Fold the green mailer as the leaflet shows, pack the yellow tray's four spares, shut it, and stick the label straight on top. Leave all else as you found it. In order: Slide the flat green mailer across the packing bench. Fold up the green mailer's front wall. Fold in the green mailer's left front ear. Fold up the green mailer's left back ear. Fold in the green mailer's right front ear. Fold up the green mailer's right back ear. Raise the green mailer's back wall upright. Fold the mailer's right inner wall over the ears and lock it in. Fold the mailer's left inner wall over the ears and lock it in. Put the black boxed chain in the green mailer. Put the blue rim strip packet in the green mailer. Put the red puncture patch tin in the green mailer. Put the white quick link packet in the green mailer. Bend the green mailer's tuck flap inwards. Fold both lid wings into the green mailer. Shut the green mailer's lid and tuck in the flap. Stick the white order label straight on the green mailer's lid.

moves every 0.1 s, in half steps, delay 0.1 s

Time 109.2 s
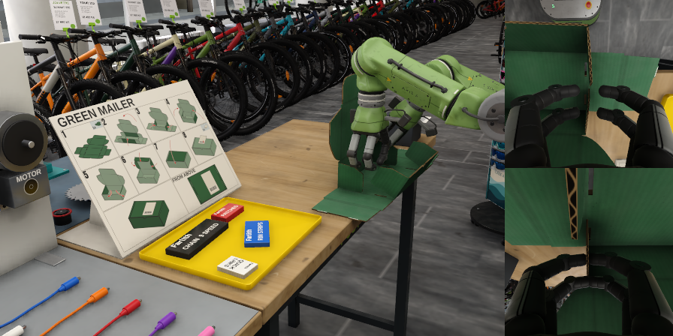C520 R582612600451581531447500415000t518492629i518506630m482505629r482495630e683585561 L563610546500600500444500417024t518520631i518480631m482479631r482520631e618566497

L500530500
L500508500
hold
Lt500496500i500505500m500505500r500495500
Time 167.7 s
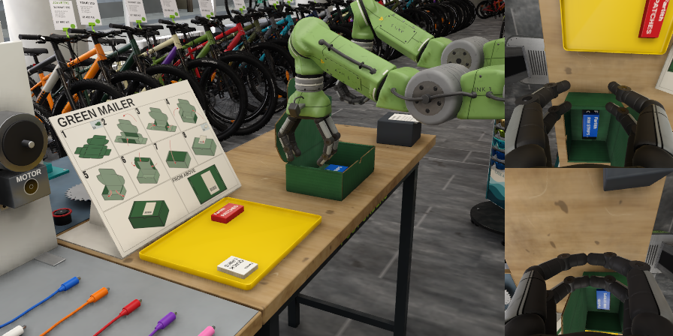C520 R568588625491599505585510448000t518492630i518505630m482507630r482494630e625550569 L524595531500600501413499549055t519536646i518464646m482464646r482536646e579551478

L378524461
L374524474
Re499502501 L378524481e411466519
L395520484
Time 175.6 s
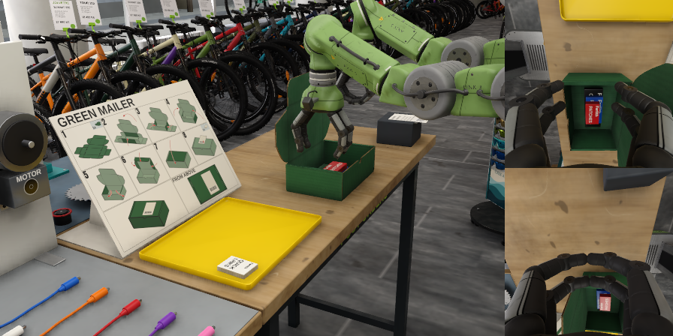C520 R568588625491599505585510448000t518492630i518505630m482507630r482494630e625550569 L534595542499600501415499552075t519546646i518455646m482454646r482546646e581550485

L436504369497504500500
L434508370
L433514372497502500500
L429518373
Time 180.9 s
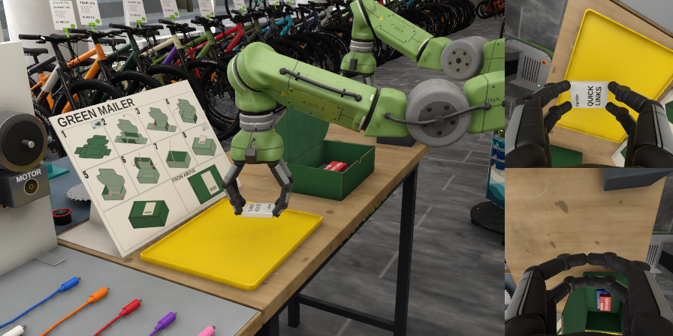C520 R568588625491599505585510448000t518492630i518505630m482507630r482494630e625550569 L500600482500600500400500508054t519535646i518465646m482465646r482536646e572554460

L567484609501416499500
L567486606501418499500
L566484607501418499500
Ri500497498 L567486609501418499500
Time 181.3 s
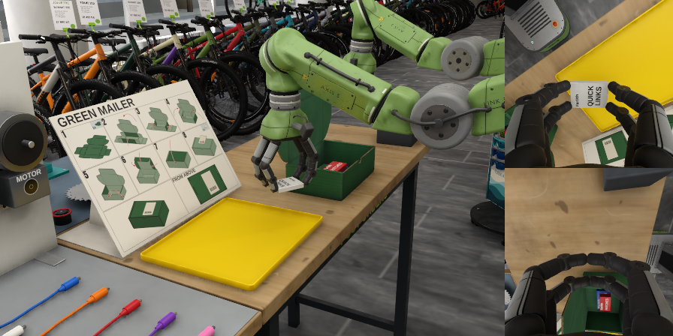C520 R568588625491599505585510448000t518492630i518505630m482507630r482494630e625550569 L514597505499600500414499449054t519535646i518465646m482465646r482536646e578558467

L566488610501422499500
Rt500502500i500497499 L567492611501444499500
L566494613501470499500
L567496614501488499500
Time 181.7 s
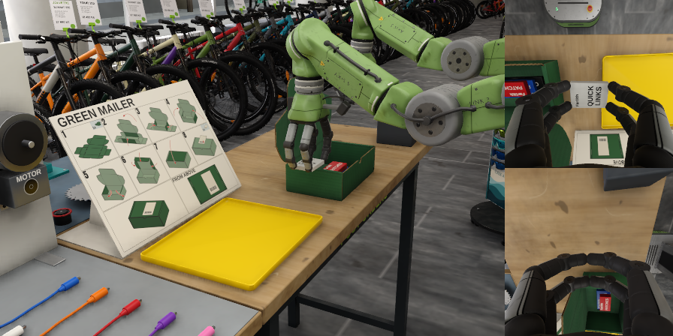C520 R568588625491599505585510448000t518492630i518505630m482507630r482494630e625550569 L528595529500600499447499415054t519535646i518465646m482465646r482536646e579559477

L567498617501496499500
L567500617
L564500614
L556500600
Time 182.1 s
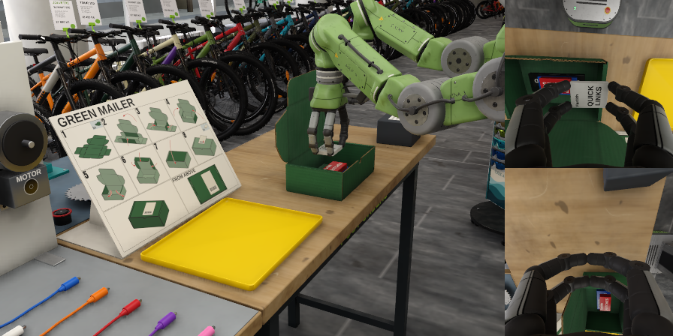C520 R568588625491599505585510448000t518492631i518505631m482507630r482494630e625550569 L542595554500600499451499413054t519535646i518465646m482465646r482535646e580559491

L544500578
L526500542
L510498513
Rt500501499 L501498499
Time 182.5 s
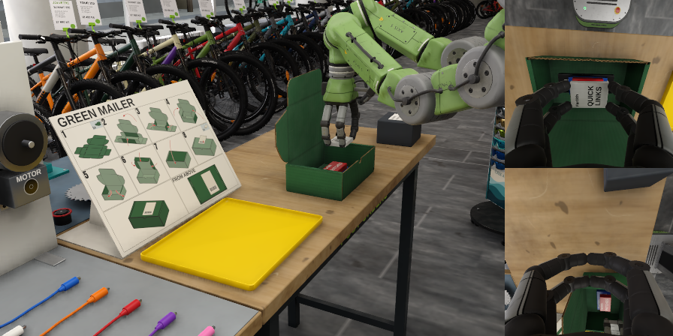C520 R568588625491599505585510448000t518492631i518505631m482507630r482494630e625550569 L550596569500600499450499413054t519535646i518465646m482465646r482535646e581558502

Ri500498498
hold
hold
hold
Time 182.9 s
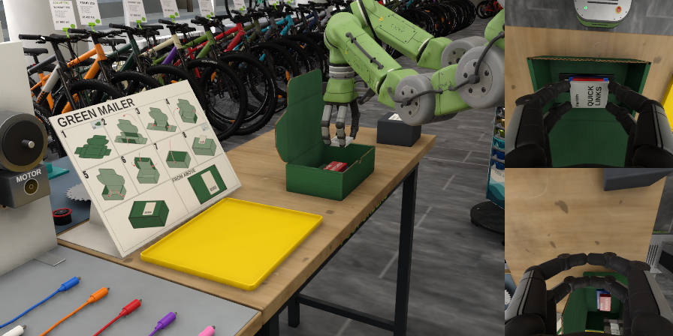C520 R568588625491599505585510448000t518492630i518505630m482507630r482494630e625550569 L550595569500600500450500413054t519535646i518465646m482465646r482535646e581558503

hold
L500498494
hold
L499496496
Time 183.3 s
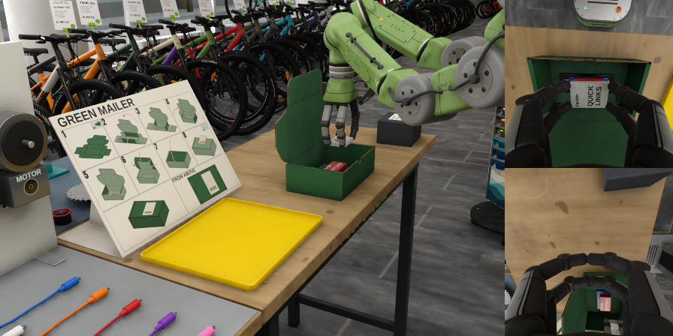C520 R568588625491599505585510448000t518492630i518505630m482507630r482494630e625550569 L550595568500600500450500413054t519535646i518465646m482465646r482535646e581558502

Le504464490
L500498497
hold
L494510500
L483530509
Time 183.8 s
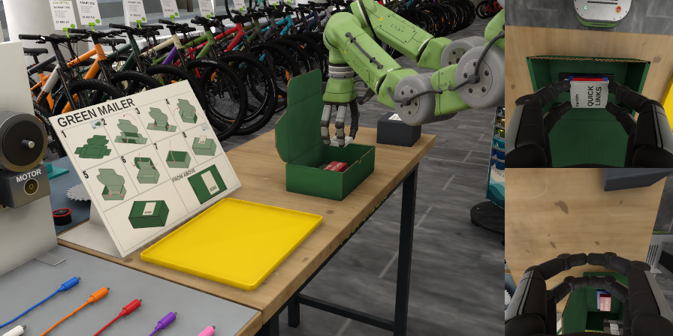C520 R568588625491599505585510448000t518492630i518505630m482507630r482494630e625550569 L549595568500600500450500413054t519535646i518465646m482465646r482535646e581558502

L479546510
L486556506
L496554501
L501542499
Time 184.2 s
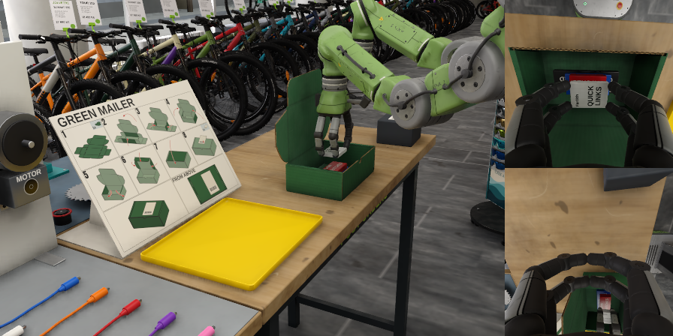C520 R568588625491599505585510448000t518492630i518505630m482507630r482494630e625550569 L546604571501600499450500413054t519535646i518465646m482465646r482535646e580560504

L503526497t500495499i500508499m500508499r500492499
Lt500499500i500501500m500501500r500499500
L500500497t500501500i500499500m500499500r500501500
Lt500501500i500499500m500499500r500501500
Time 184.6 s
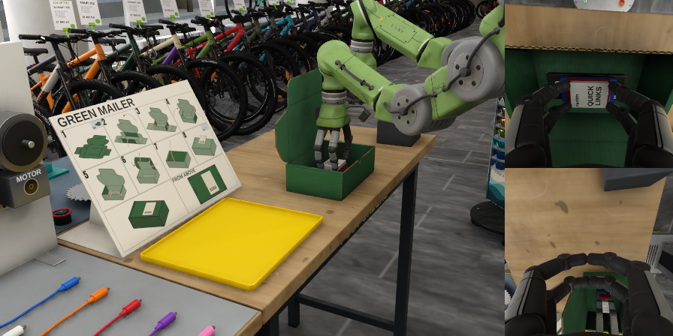C520 R568588625491599505585510448000t518492630i518505630m482507630r482494630e625550569 L546611571500600500450500413055t519536646i518465646m482465646r482536647e580563503

Lt500502500i500499500m500499500r500501500
Lt500501500i500499500m500499500r500501500
Lt500505500i500494500m500494500r500506500
Ri500497499 Lt500508500i500491500m500491500r500508500
L501496496
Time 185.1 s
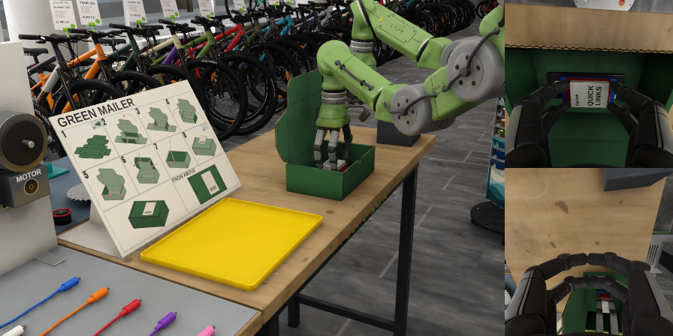C520 R568588625491599505585510448000t518492630i518505630m482507630r482494630e625550569 L546611571500600500450500413062t519539646i518461646m482462646r482539647e580563503

Li500496500
hold
hold
L504466496
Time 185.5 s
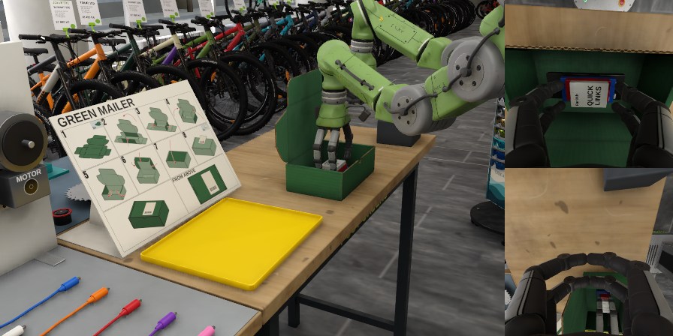C520 R568588625491599505585510448000t518492630i518505630m482507630r482494630e625550569 L546611571500600500450500413075t519546646i518454647m482454646r482546647e580563503

Rm500499499 L508434491501502501500t500497500i500503500m500503500r500497500
L504428479500512506500t500491500i500509500m500509500r500491500
L494440466499524510500t500488500i500512500m500512500r500488500
Rm500498499 L480460449501542516500t500488500i500512500m500512500r500488500
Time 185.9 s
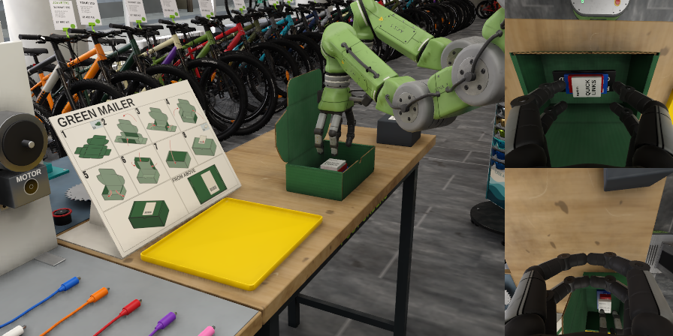C520 R568588625491599505585510448000t518492630i518505630m482508630r482494630e625550569 L546599568497600501445499417064t519540646i518460647m482460646r482540647e581561502

L469480435502556521500t500488500i500512500m500512500r500488500
Ri500498498 L463490427500562525500t500488500i500512500m500512500r500488500
L461490425502562527500t500488500i500512500m500512500r500488500
L463492427502564527500t500490500i500511500m500512500r500488500
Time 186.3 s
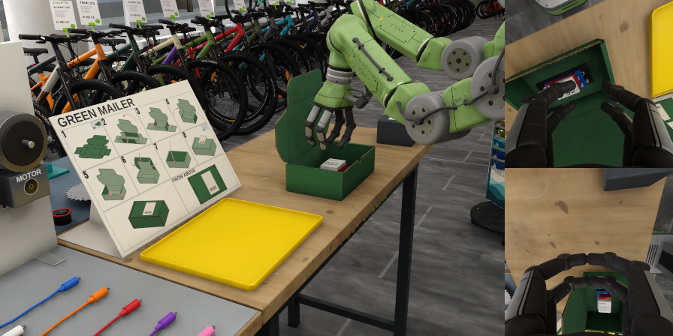C520 R568588625491599505585510448000t518492630i518505630m482508630r482494630e625550569 L539595555483598506417489445034t519524647i518474647m482474647r482526647e584564492

L463492427502564527500t500497499i500506499m500505499r500494499
L464492428502562527500t500499500i500502500m500501500r500499500
L461492428502562527500t500499500i500502500m500501500r500498500
L461492428502562527500t500494499i500507498m500508498r500492498
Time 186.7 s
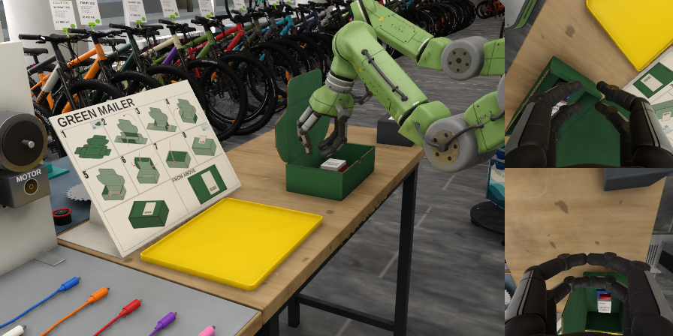C520 R568588625491599505585510448000t518492630i518505630m482508630r482494630e625550569 L531593540470593520405472487020t519518646i518482646m482481646r482518646e589572476

L461492428502562527500t500499500i500502500m500501500r500498500
L464494431502560524500t500498499i500503499m500503499r500497499
L467494437502554521500t500501501i500498501m500499501r500502501
Rm500497499 L480496461501534516500m500499501
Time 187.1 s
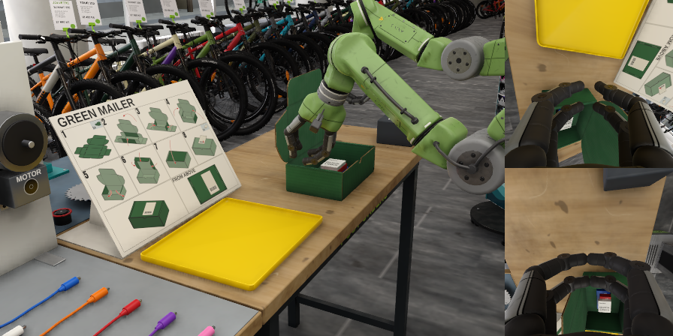C520 R568588625491599505585510448000t518492630i518505630m482508630r482494630e625550569 L522591526466587536415455529013t519515646i518486646m482485646r482514646e594576462

L493498484
L500500497499502501500
hold
hold
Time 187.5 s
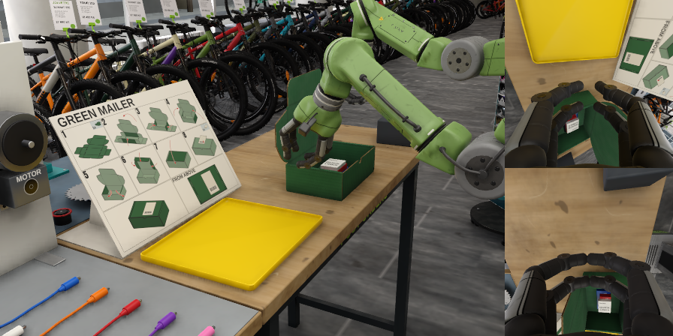C520 R568588625491599505585510448000t518492630i518505630m482507630r482494630e625550569 L520591523466585540421451537015t519516647i518484646m482484647r482515646e596577459

hold
Rm500498499 B500499500
B500491501
L501498499 B499478503
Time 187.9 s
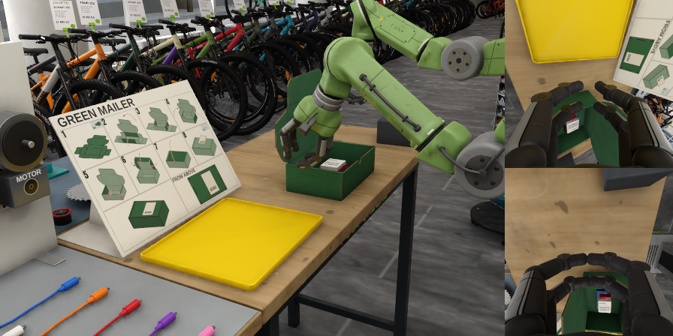C520 R568588625491599505585510448000t518492630i518505630m482507630r482494630e625550570 L520591523466585540421451537015t519516647i518484646m482484647r482515646e596577459

B498464506
B497456507
B497455506
B498463504
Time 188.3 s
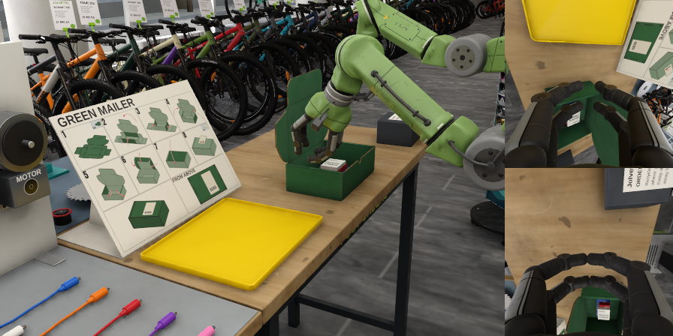C520 R574588637491599505586510449000t518492630i518505630m482507630r482494630e631550580 L528591534466585540420451536015t519516647i518484646m482484647r482515646e603577469

B499477503
hold
hold
hold
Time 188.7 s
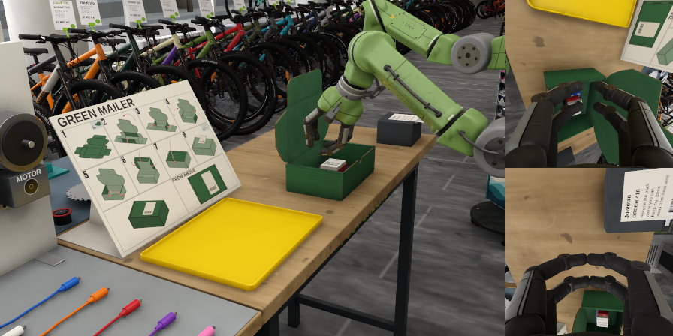C520 R578588644491599505586510450000t518492630i518505630m482507630r482494630e636550589 L533591541465585539420451535015t519516647i518484646m482484647r482515646e610577478

hold
hold
hold
hold
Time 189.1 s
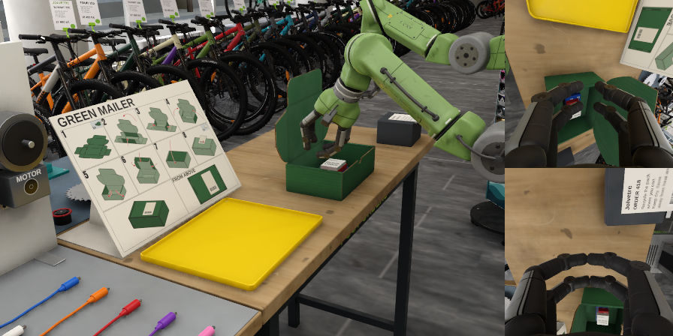C520 R577588642491599505586510450000t518492630i518505630m482507630r482494630e636550588 L532591539465585539420451535015t519516647i518484646m482484647r482515646e609577477

hold
hold
hold
R489466472507500510500i500498499m500499499r500501499 L500530500
